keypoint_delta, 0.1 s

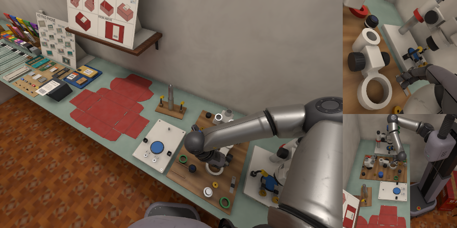R 161 585 185, -5 100 2, 98 5 -17, 65, tips 13 0 104, 20 78 106, 5 78 105, -8 34 55. Base. Camera 684, 0 81 59, 100 0 0

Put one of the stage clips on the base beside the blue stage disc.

R524502461514505521510497476t500500500i500500500m500500500r500500500 B500500500
